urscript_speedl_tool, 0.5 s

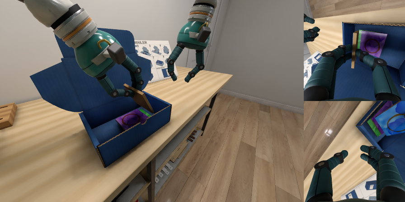R 99 98 340, -17 98 0, -98 -17 -1, 30, tips 0 -24 145, 12 22 147, -12 23 146. L -54 114 263, 43 83 37, -59 56 -57, 4, tips 0 10 146, 12 -10 147, -12 -11 146. Base. Head 0 30. Camera 247, 0 50 87, 100 0 0

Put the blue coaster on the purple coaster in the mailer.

speedl(in_tool([0.000, 0.000, 0.000, 0.00, 0.00, 0.00]), a=5) # right
rq_move(194) # right
set_thumb([0.000, 0.000, 0.000]) # right
set_index([0.000, 0.000, 0.000]) # right
set_middle([0.000, 0.000, 0.000]) # right
speedl(in_tool([-0.005, 0.085, 0.062, 0.01, -0.01, 0.02]), a=5) # left
rq_move(255) # left
set_thumb([0.000, 0.000, 0.000]) # left
set_index([0.000, 0.000, 0.000]) # left
set_middle([0.000, 0.000, 0.000]) # left
set_base([0.000, 0.000, 0.000])
set_head([0.00, 0.00])
